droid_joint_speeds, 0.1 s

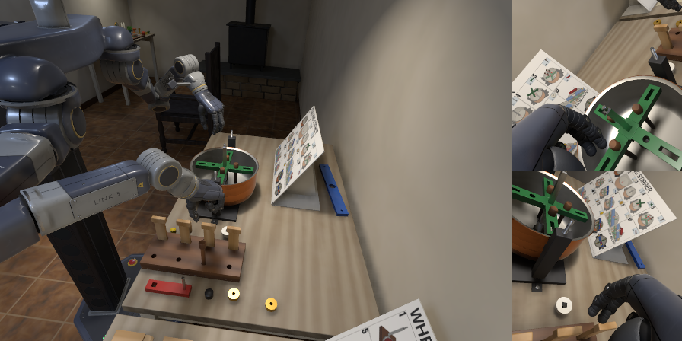R joints 82 83 -102 126 77 -47 1, 372 -191 186, 0 1 -100, 72 70 1, 40, tips 15 19 125, 24 75 126, 7 75 126, -10 40 66, -21 39 60. L joints 78 52 -69 132 66 -92 4, 361 200 243, 0 0 -100, -82 57 0, 32, tips 15 -23 124, 24 -70 126, 6 -70 125, -10 -40 66, -21 -39 59. Torso joints 630. Base. Camera 441 -714 696, 9 81 -57, 100 -7 7

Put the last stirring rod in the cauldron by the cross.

[0.55, -0.13, -0.15, -0.36, 0.83, -0.06, -1.66, 0.58, 0.000, 0.000, 0.000, 0.000, 0.000, 0.000, 0.000, 0.000, 0.000, 0.000, 0.000, 0.000, 0.000, 0.000, 0.000, 0.00, 0.00, 0.00, 0.00, 0.00, 0.00, 0.00, 0.66, 0.000, 0.000, 0.000, 0.000, 0.000, 0.000, 0.000, 0.000, 0.000, 0.000, 0.000, 0.000, 0.000, 0.000, 0.000, 0.000, 0.000, 0.000, 0.00]
